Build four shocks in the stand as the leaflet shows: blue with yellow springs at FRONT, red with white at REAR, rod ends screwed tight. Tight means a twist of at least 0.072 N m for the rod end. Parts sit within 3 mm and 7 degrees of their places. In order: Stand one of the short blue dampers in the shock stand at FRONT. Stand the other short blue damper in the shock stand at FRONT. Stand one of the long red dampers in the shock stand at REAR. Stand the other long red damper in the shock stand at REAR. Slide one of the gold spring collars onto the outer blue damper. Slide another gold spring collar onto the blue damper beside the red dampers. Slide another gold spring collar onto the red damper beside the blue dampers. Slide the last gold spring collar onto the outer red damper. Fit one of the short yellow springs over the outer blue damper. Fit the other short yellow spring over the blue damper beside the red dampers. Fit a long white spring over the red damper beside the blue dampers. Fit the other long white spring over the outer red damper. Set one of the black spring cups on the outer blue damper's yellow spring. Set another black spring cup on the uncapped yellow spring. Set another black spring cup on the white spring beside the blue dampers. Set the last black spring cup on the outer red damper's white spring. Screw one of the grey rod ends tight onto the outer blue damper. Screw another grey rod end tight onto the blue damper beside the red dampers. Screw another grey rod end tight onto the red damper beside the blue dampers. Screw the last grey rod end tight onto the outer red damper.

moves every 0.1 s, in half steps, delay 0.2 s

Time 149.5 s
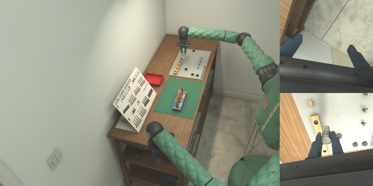C542 R559819713500600501594500465021e683788697 L488796443500600500497500400110e573769353

R483476396
R485478395
R485478395
R485480398
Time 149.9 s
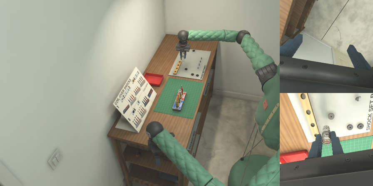C542 R556816693500600500594500465021e680782698 L488796443500600500497500400110e573769353

R483478394
R485478395
R485478395
R483480396
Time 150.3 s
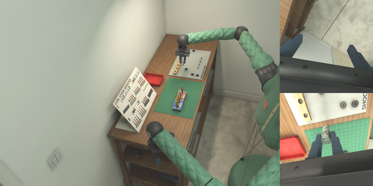C542 R552811668500600500594500465021e674771698 L488796443500600500497500400110e573769353

R485480395
R485478395e433416480
R485478400e433424477
R487482410e436428474
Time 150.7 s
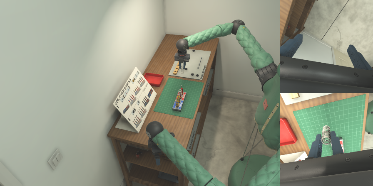C542 R548808645501600500594500465021e664754695 L488796443500600500497500400110e573769353

R489484427e443440475
R491486440e449452477
R493490449
R493492452
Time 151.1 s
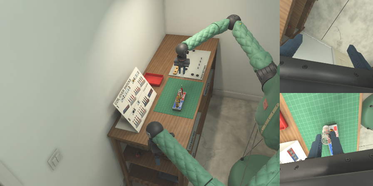C542 R545805626500600500594500465021e653741691 L488796443500600500497500400110e573769353

R494496455
R497504463
R498510472
R500508484
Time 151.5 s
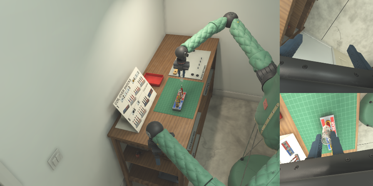C542 R543804616500600500594500465021e647734688 L488796443500600500497500400110e573769353

hold
R503496497
hold
hold
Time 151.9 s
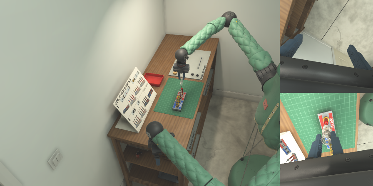C542 R542806612500600500594500465021e644732686 L488796443500600500497500400110e573769353

hold
R503514500
R503532503
R503542500
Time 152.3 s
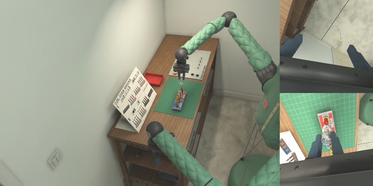C542 R542806612500600500594500465021e644732686 L488796443500600500497500400110e573769353

R503544497
R501534498e477510496
R504524498
R504522498
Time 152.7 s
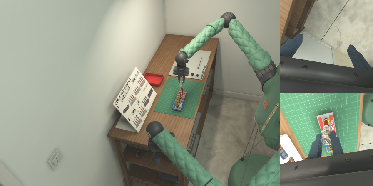C542 R542815612500600500594500465021e642734686 L488796443500600500497500400110e573769353

R503526497
R501532498
R501536498
R503530500
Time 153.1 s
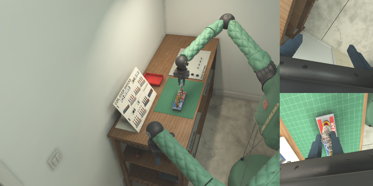C542 R542821612500600500594500465021e641736687 L489796443500600500497500400110e573769353

R504518498
R504508498
hold
R501498498
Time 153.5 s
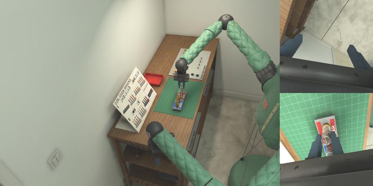C542 R542829612500600500594500465021e639738686 L488796443500600500497500400110e573769353

hold
R501498498500500500523
hold
hold
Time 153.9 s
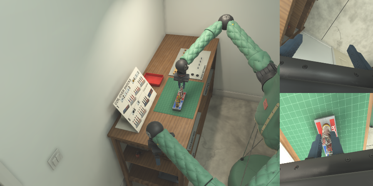C542 R542829612500600500594500465021e639737686 L489796443500600500497500400110e573769353

hold
hold
hold
hold
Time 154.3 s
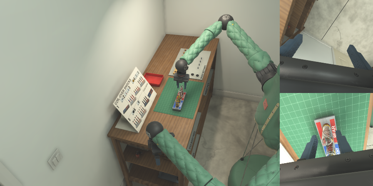C542 R542829612500600500594500465044e639738686 L488796443500600500497500400110e573769353

hold
R503478500
R503460505
R509452526
R515458550e535524517
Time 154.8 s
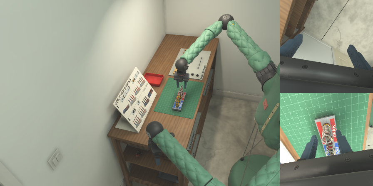C542 R542826612500600500594500465044e640737686 L488796443500600500497500400110e573769353

R519476567
R521494574
R522504576
R522512579
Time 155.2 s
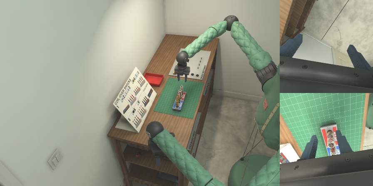C542 R545820624500600499594500465044e650743691 L489796443500600500497500400110e573769353

R524516586
R527518594
R527518597
R528522600
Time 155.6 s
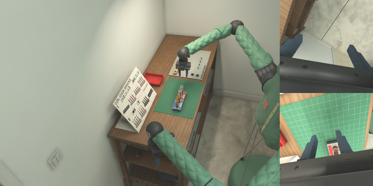C542 R550823643500600499594500465044e664757696 L488796443500600500497500400110e573769353

R528522600
R526520599
R524518589e530542499
R522514579e523526498
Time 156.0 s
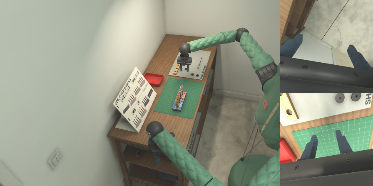C542 R555828663500600499594500465044e677777698 L489796443500600500497500400110e573769353

R520514572e513520498
R519516567e513518498
R517522560e507510498
R517528554e508504499
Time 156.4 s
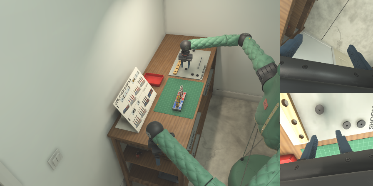C542 R560833683500600499594499465044e685789697 L488796443500600500497500400110e573769353

R512532539e503502500
R507530522e499494502
R503514508e493488502
Re490488502
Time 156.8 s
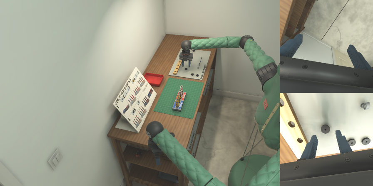C542 R563840693500600499594499465044e689794696 L489796443500600500497500400110e573769353

hold
hold
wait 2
R501512498
R501526498
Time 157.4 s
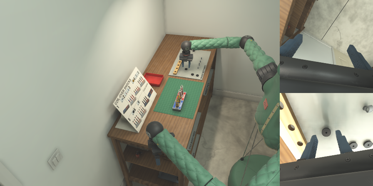C542 R563842695500600500594500465044e689795696 L488796443500600500497500400110e573769353

R503526497
R503520497
R503508497
hold
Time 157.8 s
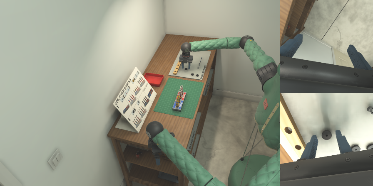C542 R563847695500600500594500465044e689795696 L488796443500600500497500400110e573769353

R503496497502500501460
R503496497500500500460
R501496498500500500460
R501496498500500500462
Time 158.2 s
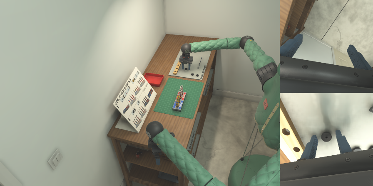C542 R563848695500600500594500465044e690796696 L488796443500600500497500400110e573769353

hold
hold
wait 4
R501478493
R497462485
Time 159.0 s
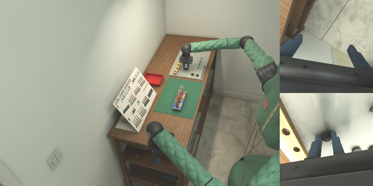C542 R563848695500600500594500465024e690795696 L488796443500600500497500400110e573769353

R493456468
R489460454
R489468446
R487470439
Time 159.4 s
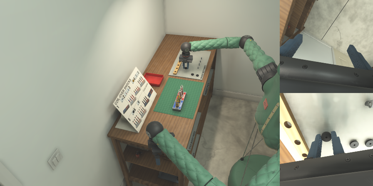C542 R562843691500600500594500465024e688794696 L489796443500600500497500400110e573769353

R483470428
R478468415
R476466408
R475464403
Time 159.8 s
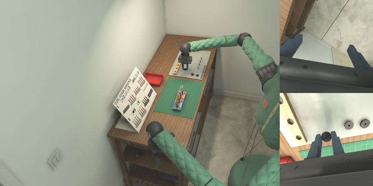C542 R558837678500600500594500465024e683787697 L488796443500600500497500400110e573769353

R475462400e432398497
R474462399
R475464397
R474460399
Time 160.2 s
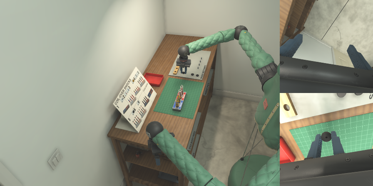C542 R552829657500600501593500464024e672769697 L488796443500600500497500400110e573769353

R474462399
R474462399e412414467
R474464401
R474464401
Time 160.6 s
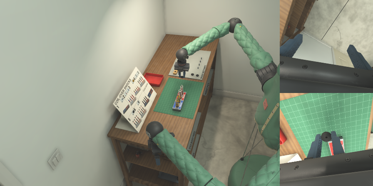C542 R546822635500600500594500465024e657748693 L488796443500600500497500400110e573769353

R474462401
R474462401
R477466407e419444450
R479472414e425456452
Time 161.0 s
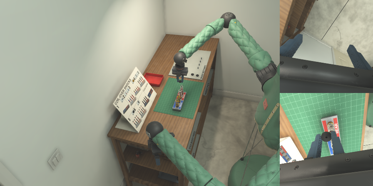C542 R539815614500600500593500464024e641732685 L488796443500600500497500400110e573769353

R478476418e426458448
R480484419e426462445
R481498421e428472449
R482512429
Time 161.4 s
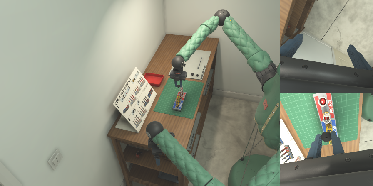C542 R534809594501600500593500465024e626720675 L488796443500600500497500400110e573769353

R488528450
R495534478
R501522493
hold
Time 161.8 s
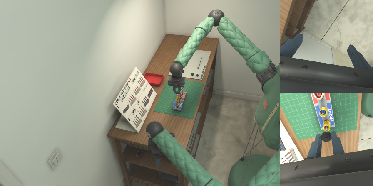C542 R530812579501600500594500465024e614715665 L488796443500600500497500400110e573769353

hold
hold
R502512501
R502526501
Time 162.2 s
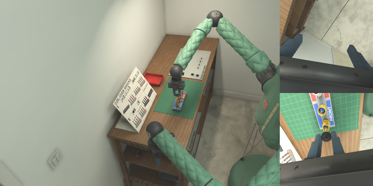C542 R530815578500600500594500465024e612716665 L489796443500600500497500400110e573769353

R502530501
R500526500
R501518498
R503512500
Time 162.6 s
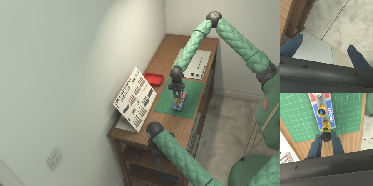C542 R530820579501600500594499465024e611717664 L488796443500600500497500400110e573769353

R503510500
R503512500
R503514500
R503514500
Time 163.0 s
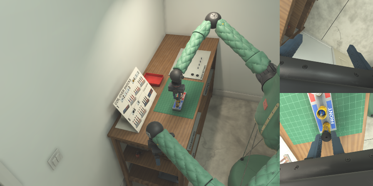C542 R529824579500600500594500465024e609719664 L488796443500600500497500400110e573769353

hold
R503500500
hold
hold
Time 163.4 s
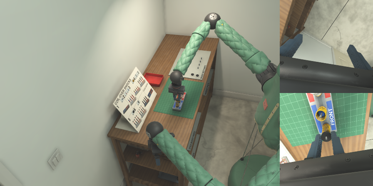C542 R530827579500600500594500465024e608719664 L488796443500600500497500400110e573769353

R501500498500500500521
hold
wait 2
R503496500
hold
